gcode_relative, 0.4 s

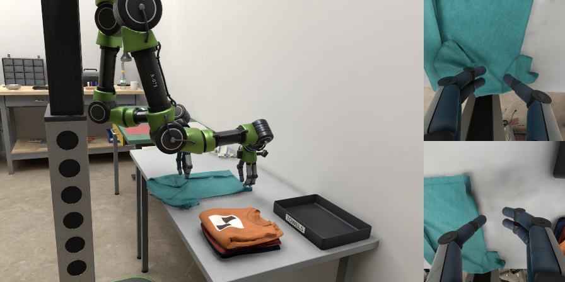R 517 -146 881, -1 4 -100, 1 -100 -4, 27, tips 0 -23 145, 12 22 146, -12 21 147. L 304 -28 897, 0 -5 -100, 0 -100 5, 30, tips 0 24 146, 12 -22 147, -12 -23 147. Base. Camera -106 -1180 1372, 40 88 -27, 92 -40 5

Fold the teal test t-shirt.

T1 G91 G1 X29.3 Y38.7 Z-14.5 A0.0 B0.0 C0.0 S27.5
T2 G91 G1 X-25.1 Y-69.7 Z-18.1 A0.6 B0.3 C0.0 S29.2
